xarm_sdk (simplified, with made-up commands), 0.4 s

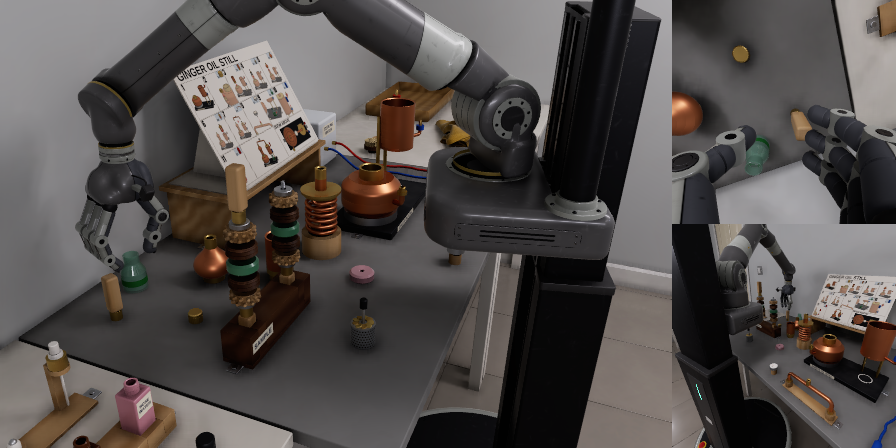R 708 124 929, 3 6 -100, 61 79 6, 56, tips 0 -44 176, 30 34 178, 0 35 179, -30 35 178. Base. Camera 166 1052 1477, 14 -88 -44, -99 -16 0
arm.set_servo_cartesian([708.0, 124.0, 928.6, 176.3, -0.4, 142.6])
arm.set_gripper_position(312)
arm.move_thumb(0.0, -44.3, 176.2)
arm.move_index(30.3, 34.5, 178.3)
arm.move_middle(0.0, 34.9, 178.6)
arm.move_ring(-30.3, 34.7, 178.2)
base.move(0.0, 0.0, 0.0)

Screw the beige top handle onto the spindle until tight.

arm.set_servo_cartesian([743.8, 140.9, 912.5, 176.0, -0.1, 146.4])
arm.set_gripper_position(267)
arm.move_thumb(0.0, -38.0, 176.1)
arm.move_index(30.3, 32.1, 177.8)
arm.move_middle(0.0, 32.4, 178.1)
arm.move_ring(-30.3, 32.5, 177.7)
